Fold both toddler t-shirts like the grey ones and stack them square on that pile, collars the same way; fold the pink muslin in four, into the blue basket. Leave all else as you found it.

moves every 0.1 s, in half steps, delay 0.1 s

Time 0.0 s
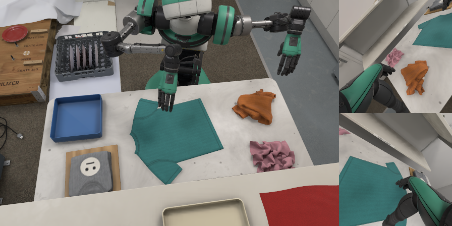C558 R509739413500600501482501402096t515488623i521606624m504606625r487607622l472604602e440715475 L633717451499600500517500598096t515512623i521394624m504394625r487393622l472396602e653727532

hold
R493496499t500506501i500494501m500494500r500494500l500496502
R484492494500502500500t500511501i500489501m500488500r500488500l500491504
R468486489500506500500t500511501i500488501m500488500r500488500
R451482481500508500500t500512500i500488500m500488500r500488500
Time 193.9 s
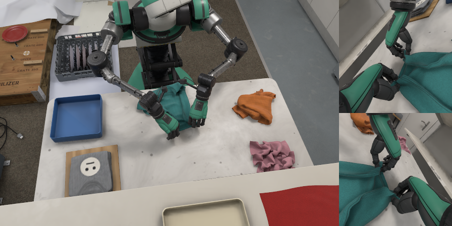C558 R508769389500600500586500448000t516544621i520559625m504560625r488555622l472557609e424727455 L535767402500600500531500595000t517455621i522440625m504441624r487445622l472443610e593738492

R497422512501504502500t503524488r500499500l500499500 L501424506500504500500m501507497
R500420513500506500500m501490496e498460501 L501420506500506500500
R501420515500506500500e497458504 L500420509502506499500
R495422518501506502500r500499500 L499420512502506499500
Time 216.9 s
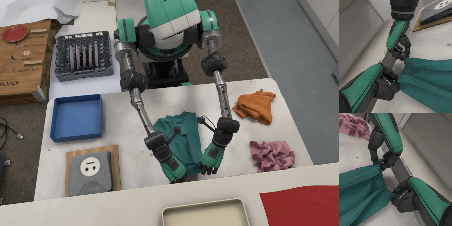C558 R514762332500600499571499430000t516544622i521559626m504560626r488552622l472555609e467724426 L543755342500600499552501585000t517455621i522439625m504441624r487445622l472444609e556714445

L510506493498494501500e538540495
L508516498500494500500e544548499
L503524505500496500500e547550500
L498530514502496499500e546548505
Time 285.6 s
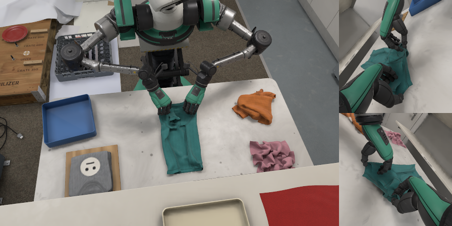C558 R500765417500600501570501429001t515543622i518559626m503559625r487552622l473553609e399713451 L533770425500600500555500584042t515482624i521425625m504425625r487425621l473422609e618725491

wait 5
Li500500501
Lm500499501
hold
L501504502i500499500
hold
hold
L500504500t500499500i500501500m500500501r500502500l500503500
Lt500495500i500504500m500501500r500506500l500507500
Lt501490498i500506499m500502499
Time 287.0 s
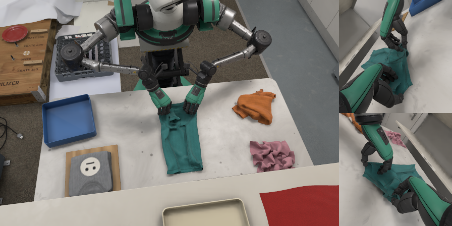C558 R500765417500600501570501429001t515543622i518559626m503559625r487552622l473553609e399713451 L533770425500600499554501584041t515481624i521425626m504425626r487425621l473424609e618725491

Lt501490498i500506499m500503499r500505500l500505500
Lt501491498i500506499m500504499r500503500l500503500
Lm500503500
L500504500t500495499i500505499m500503500r500502500l500502500
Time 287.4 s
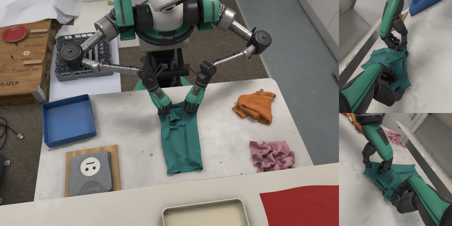C558 R500765417500600501570501429001t515543622i518559626m503559625r487552622l473553609e399713451 L533770425500600499554501584025t516470623i521431625m504429624r487432621l472430609e618725491

Lt500493499i500506499m500503500r500503500l500502500
Lt500492498i500507499m500504500l500502500
Lt500491498i500507499m500504500r500503500l500503500
L500504500t501491498i500507499m500504500r500503500l500503500
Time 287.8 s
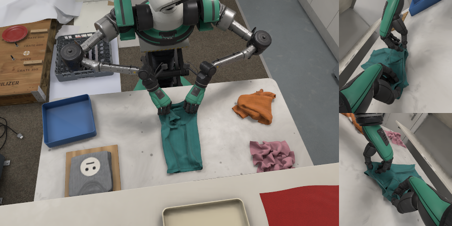C558 R500765417500600501570501429001t515543622i518559626m503559625r487552622l473553609e399713451 L533770424500600500554500584013t516463621i521437624m504433624r487435621l472432609e618725491

Lm500503500r500503500l500504500
Lt500498500m500502500r500503500
L501504502t499503501i500501500r500503500l500503500
Lt499504502m500501501r500503500l500503500
Lt499504502i500500501
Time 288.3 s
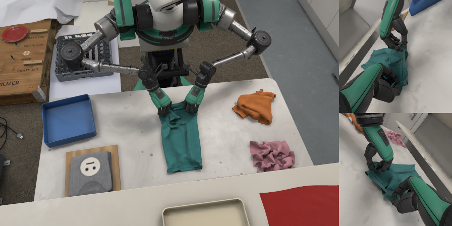C558 R500765417500600501570501429001t515543622i518559626m503559625r487552622l473553609e399713451 L532770424500600499554501584006t516460621i521440624m504437624r487440621l472438609e618725491

L500506500t500501501i500501500
Lt501494498i499504499m500502500r500502500l500501500
L501504502t501491497i499505499m500503500l500502500
L501504502t501489496i499507498m500503499
Lt501487495i500509498m500504499r500501500
Lt502483492i500511496m500505498r500502500l500501500
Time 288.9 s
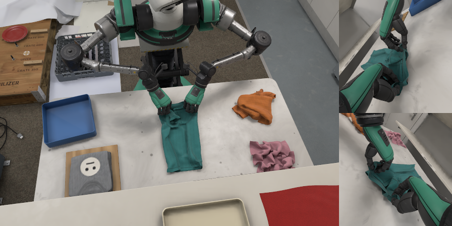C558 R500765417500600501570501429001t515543622i518559626m503559625r487552622l473553609e399713451 L532770424500600499554501584002t516458622i521442624m504440624r487442621l472441609e618725491

L502504499t502481491i500512495m500506498
Lt503479490i499514495m500506498r500502500l500501500
Lt503478489
L500504500m501506498r500502500l500501500
Lt503477489i500515494m501507498l500502500
Lr500502500
hold
Lt502476488i498516494m500507497r500502500l501501500
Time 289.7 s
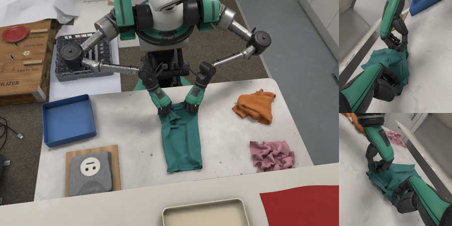C558 R500765417500600501570501429001t515543622i518558626m503559625r487552622l473553609e399713451 L532770424500600500554501584001t517458622i522443624m504442624r487445622l472444609e618725491

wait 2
Ll500501500
R500498500 L502504499t503475488m501507497
L502500499500498500500
R499494498 L504494498i500517493r500502500
R499492498 L504486500502496499500m500508497l500501500
R499490498 L505476497502496499500
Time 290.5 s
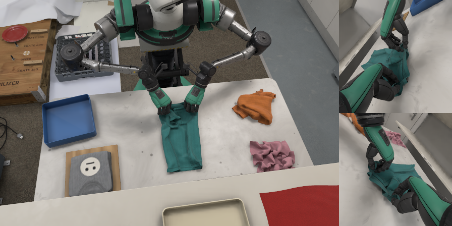C558 R500764417500600501570501429001t515543622i518559626m503559625r487552622l473553609e399713451 L532769424500600500554501584000t516458622i521442625m505443624r487446622l473445609e618725491

R499488498497502499500 L505470497500494500500
R498486496 L505468497500494500500t502475487
R499488498 L505470497500496500500
R499490498 L505476497500496500500
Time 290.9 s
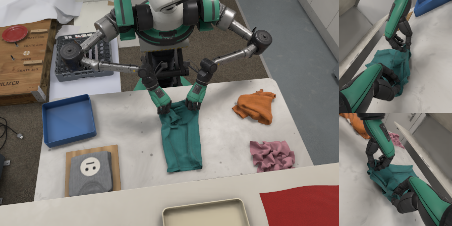C558 R500762416500600500570500428001t515543622i518558626m503559625r487552622l473553609e399712451 L534764423500600500550500586000t517458622i523443625m504443625r487447622l472446609e618723490

R499492498 L504484498502496499500
R499494498 L504488498
hold
hold
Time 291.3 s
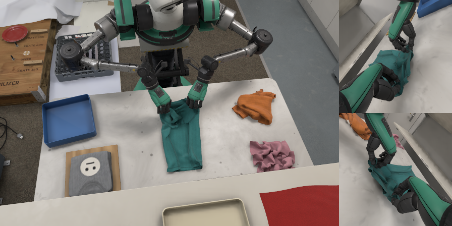C558 R500760416500600500570500428001t515543622i518558626m503559625r487552622l473553609e399712451 L534760423500600501548500588000t517458622i523443625m504443625r487447622l472446609e618721490

hold
hold
R499494498 L499494498
R499486494 L501486493
R500476487 L502476486
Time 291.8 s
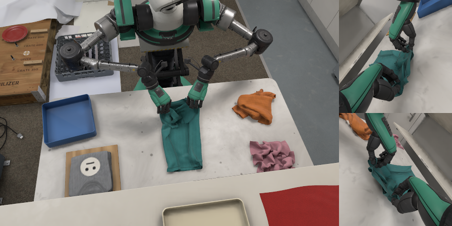C558 R500759415500600500570500428001t515543622i518558626m503559625r487552622l473553609e399711451 L535759422500600501548500587000t517458622i523443625m504443625r487447622l472446609e618721489

R502470481e506482493 L501470479
R502466477 L500466476
R501464473 L502464471497500499500
R501468469 L502468468
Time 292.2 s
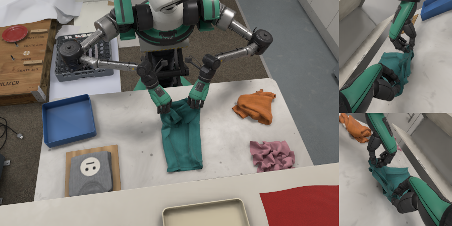C558 R500752411500600500570500428001t515543622i518558626m503559625r487552622l473553609e400708450 L535752417500600501548500587000t517458622i523443625m504443625r487447622l472446609e617719486

R502470466 L502470466
R502474466 L503474463
R501476464 L504476461
R504478461 L504478461
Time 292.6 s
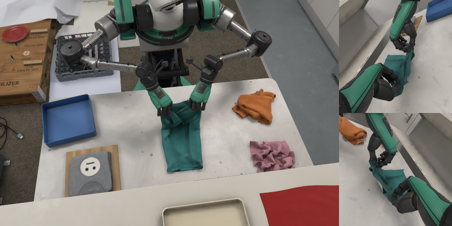C558 R501747403500600500570500428001t515543622i518558626m503559625r487552622l473553609e402707448 L536746410500600500548500587000t517458622i523443625m504443625r487447622l472446609e614717482

R504480458 L503480459e485486478
R502482457 L504482456
R501484455 L505484454
R503488454 L503486454
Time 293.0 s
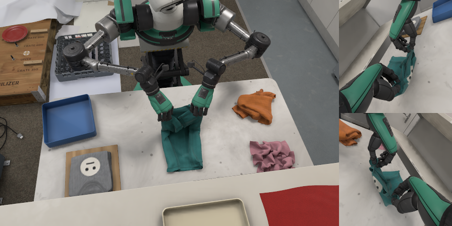C558 R502743394500600500570500428001t515543622i518558626m503559625r487552622l473553609e406706445 L537742400500600500549500587000t517458622i523443625m504443625r487447622l472446609e611715477

R504490456e522490485 L503490454
R504494456 L505494454
R503500454 L505498454
R503506454 L503504454
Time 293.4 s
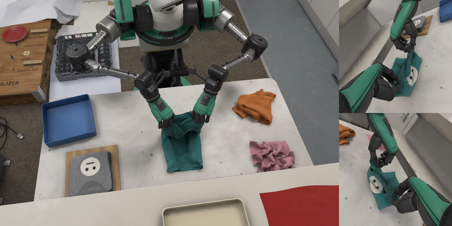C558 R503741384500600500570500428001t515543622i518558626m503559625r487552622l473553609e411704442 L537740390500600500549500587000t517458622i523443625m504443625r487447622l472446609e606714472

R501510455 L503510454
R502514457 L503514454
R504516456 L503516454
R503518459 L502518457
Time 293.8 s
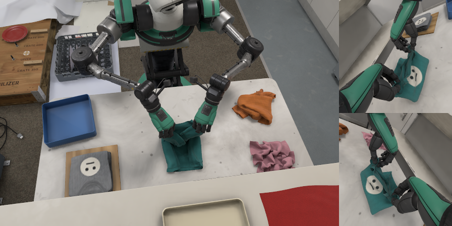C558 R503744374500600500570500428001t515543622i518558626m503559625r487552622l473553609e416706439 L538742380500600500549500587000t517458622i523443625m504443625r487447622l472446609e600715467

R504520461 L504522461
R503522463 L503522463e478498486
R502524466 L503524465
R501528469 L502528466
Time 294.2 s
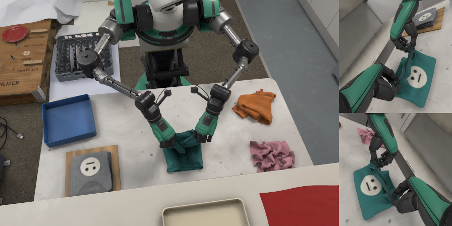C558 R504749366500600500570500428001t515543622i518558626m503559625r487552622l473553609e422708437 L539747371500600500549500587000t517458622i523443625m504443625r487447622l472446609e595715463

R501532469 L501534469
R502532472 L502532472
R501530479e517506494 L503530479
R499522485 L501522484
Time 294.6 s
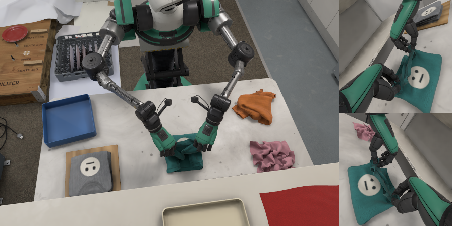C558 R505756359500600500570500428001t515543622i518558626m503559625r487552622l473553609e427711435 L539755365500600500549500587000t517458622i523443625m504443625r487447622l472446609e589717461

R500512491 L500514491
R500506496 L498506496
hold
hold
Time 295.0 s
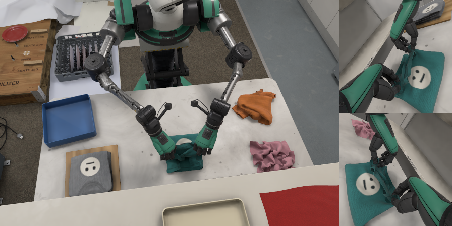C558 R504759357500600500570500428001t515543622i518558626m503559625r487552622l473553609e428712435 L539757363500600500549500587000t517458622i523443625m504443625r487447622l472446609e586718460

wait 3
R500502500 L502502499
R500506496 L501506497
R501512493 L501510493
R500516491 L502514490
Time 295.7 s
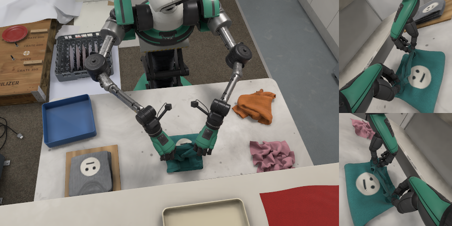C558 R505759357500600500570500428001t515543622i518558626m503559625r487552622l473553609e429712435 L540758362500600500548500587000t517458622i523443625m504443625r487447622l472446609e586718460

R499516489 L501518488
R499516489 L499518489
R498512492 L501512493
R500508496 L502506495
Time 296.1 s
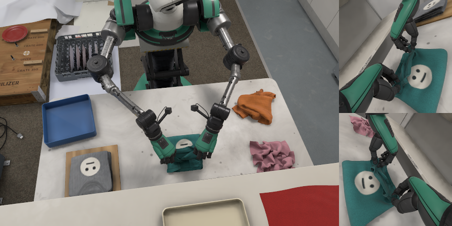C558 R505763355500600500570500428001t515543622i518558626m503559625r487552622l473553609e431713434 L540762360500600500549500587000t517458622i523443625m504443625r487447622l472446609e583719459

L501502497
R500500500
hold
hold
R503498496t503523489i501482493m501491496l500501500 L499500498t502477489i497516494m501507497
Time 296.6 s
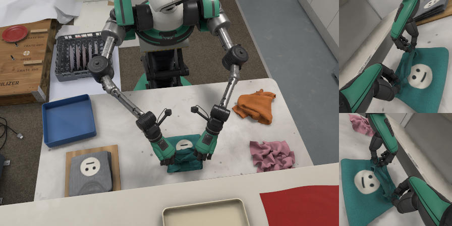C558 R505764354500600500570500428001t515543622i518558626m503559625r487552622l473553609e432714434 L540763359500600500549500587000t517458622i523443625m504443625r487447622l472446609e582719458

R505498496t502511496i502489496m501495498r500504500l500504500 L497500495t500489496i498509497m500503499r500497500l500496500
R506500493t500492501i502502499m500504499r500511500l500511500 L494498492t499507501i499496500m500494500r501489500l500489500
R507500492t500492502i502501500m500501500r500508500l500507500 L493498490t499508502i500497500m500497501r501493499l500494500
R509496491502500499500t499485502i501507500m500506500r500508500l500508500 L493496490t499515502i500491500m500492500r500490499l499490500
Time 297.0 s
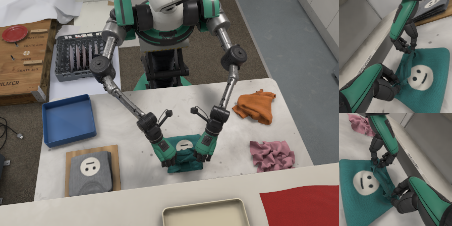C558 R505764353500600500570500428004t516540623i520559625m504560625r487558621l472560610e433714434 L539763358500600500548500587004t516460623i521442625m504440625r487441622l472440609e581719458

R507494492t499490501i501504500m500502500r500503500l500503500 L496494491t499508501i500496500m500498500r500498500l500497500
R506494495t500490500i500507500m500506500r500507500l500508500 L495494494t500509500i500493500m500494500r500493500l500492500
R505492497t500491500i500509500m500509500r500510500l500509500 L495494494t500508500i500492500m500492500r500491500l501491500
R503494496m500508500l500509500 L498494496
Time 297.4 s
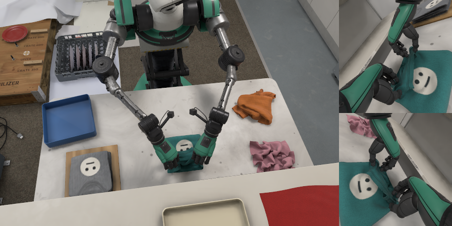C558 R507763351500600501570500428023t515527624i521565625m504565625r487565622l472567610e437714433 L538762356500600500549500587023t515472624i521434625m504435625r488434622l472432609e577718456

Rt500496500 Lr500495500
hold
hold
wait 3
R500496500497500499500 L500496500498500501500
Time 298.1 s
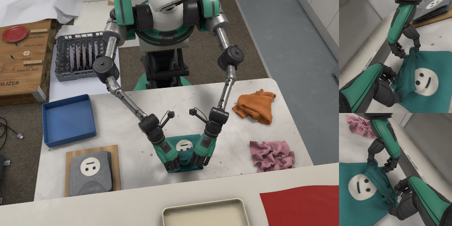C558 R507763351500600500570500428035t515522624i521572626m504572625r487572622l472574610e438713433 L538762356500600500548500587035t515478624i521428625m504428625r488428621l473426609e577717456

R499494498496500497500 L501494497496500502500
R497490499496500495500 L501490497493498503500
R496486497493500494500 L504486498491498504500
R496482497490500494500 L504484500489500505500
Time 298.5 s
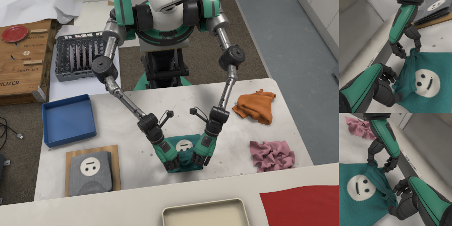C558 R507761350503600497570496428035t515522624i521572626m504572625r487572622l472574610e436714433 L538760355498600496548504588035t515478624i521428625m504428625r488428621l473426609e578718456

R495480498489502492500 L504482500490500507500
R492480502491502491500 L508480503492500506500
R488478503495502494500 L509478505494498505500
R486478507496506497500 L512478507495494503500
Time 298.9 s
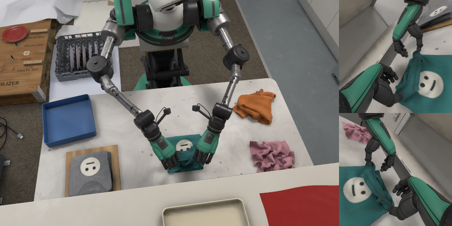C558 R506757350508599491568487428035t515522624i521572626m504572625r487572622l472574610e431714435 L539756355494599489547512587035t515478624i521428625m504428625r488428621l473426609e583719459

R482478509497508499500e472484507 L519478511498492501500
R474478515500510500500 L524478517500492500500e533488513
R468476517502510499500 L527476520500492500500
R469478519500508500500 L528478522500494500500
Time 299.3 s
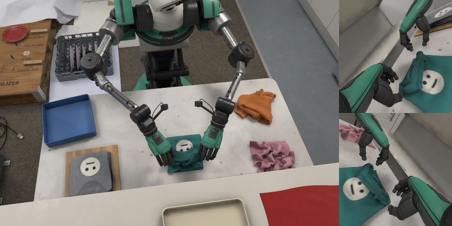C558 R501753352508599489563486424035t515522624i521572626m504572625r487572622l472574610e424711436 L544751357495599487542514590035t515478624i521428625m504428625r488428621l473426609e590718461

R471480518500506500500 L528482522500496500500
R476486514500504500500 L524486517502496499500
R485492510500504500500 L515490513502496499500
R492496506 L507494506
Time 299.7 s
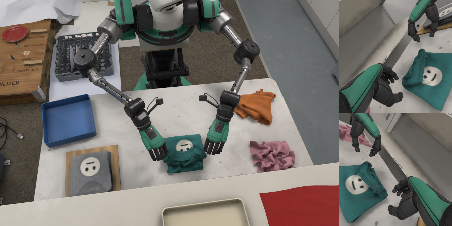C558 R495749355508599488560485421035t515522624i521572626m504572625r487572622l472574610e417710439 L549748362495599487539514591035t515478624i521428625m504428625r488428621l473426609e596717465

hold
hold
hold
hold
R508498503497500499500t500494500i500505500m500506500r500506500l500506500 L490498502496500502500t500506500i500494500m500494500r500494500l500494500
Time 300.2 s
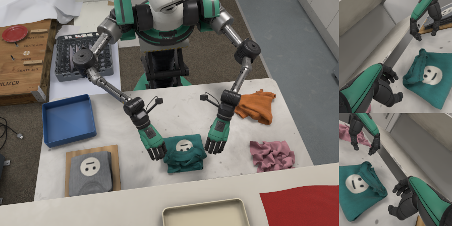C558 R495749355508599488559486421035t515522624i521572626m504572625r487572622l472574610e416710439 L550748362495599487538514591035t515478624i521428625m504428625r488428621l473426609e597717466

R518500505494502496500t500489500i500511500m500511500r500511500l501508500 L478500506493498503500t500511500i500489500m500489500r500489500l500489500
R530502508489504492500t500484500i500516500m500516500r500516500l501513500 L466500507487496506500t500516500i500484500m500484500r500486500l500487500
R536502511484506490500t500487500r500513500 L458500509482494509500t500513500r500488500l500491500
R539502512481506487500m500507500 L454504511477494508500i500493500m500493500
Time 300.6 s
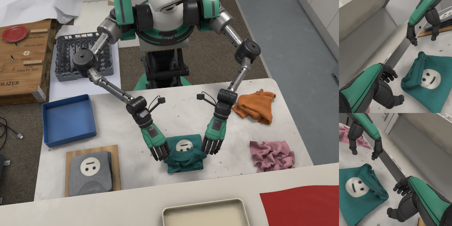C558 R499749356511598484558480421055t515512624i521582626m504582625r487582622l473583610e416711440 L545748363493598482537520591055t515488625i521418625m504418625r488418622l473415609e598719467

R537506513479508483500m500503500l499504499 L457506512476492509500l500498500
R529508510477508484500i500501500l499503499 L465508510475492512500l500498499
R520512508478508486500 L475510508475494512500l500498499
R512522506484504490500 L487522506481496507500e506528517
